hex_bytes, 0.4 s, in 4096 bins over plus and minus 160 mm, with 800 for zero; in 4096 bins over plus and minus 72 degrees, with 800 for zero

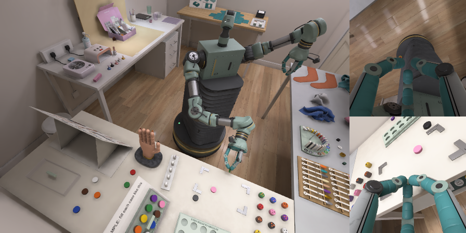R 325 787 401, -37 46 -81, -21 80 55, 4, tips 0 -10 146, 9 5 146, -8 4 147. L 684 522 869, 0 100 0, -41 0 -91, 13, tips 0 15 147, 12 -7 147, -13 -7 147. Base. Camera 844, 4 73 68, 100 -6 0

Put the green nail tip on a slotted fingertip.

81B7818A46BD807BF5FC8800800800800800800800800800800800800800800800E71800800800800800800800800800800800800
